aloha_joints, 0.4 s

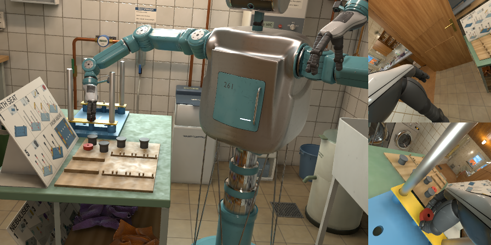R joints 53 91 -84 66 151 -57 -106, 327 -601 84, 3 -3 -100, 64 77 0, 30, tips 15 25 124, 21 69 125, 4 70 124. L joints 88 77 -28 118 99 -106 27, 354 360 474, 1 0 -100, -97 26 -1, 96, tips 15 12 123, 21 -106 124, 4 -106 125. Torso joints 356. Base. Camera 1266 641 610, -75 -58 -33, -63 77 8
[1.544, 1.340, -0.483, 2.056, 1.724, -1.856, 0.465, 1.00, 0.015, 0.012, 0.123, 0.021, -0.106, 0.124, 0.004, -0.106, 0.125, 0.930, 1.585, -1.473, 1.150, 2.643, -1.000, -1.842, 0.31, 0.015, 0.025, 0.124, 0.021, 0.069, 0.125, 0.004, 0.070, 0.124, 0.356, 0.000, 0.000, 0.000]

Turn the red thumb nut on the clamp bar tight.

[1.545, 1.339, -0.483, 2.056, 1.723, -1.858, 0.467, 1.00, 0.015, 0.012, 0.123, 0.021, -0.106, 0.124, 0.004, -0.106, 0.125, 0.853, 1.690, -1.505, 1.332, 2.812, -0.632, -1.289, 0.15, 0.017, 0.039, 0.121, 0.020, 0.058, 0.122, 0.004, 0.064, 0.124, 0.356, 0.000, 0.000, 0.000]
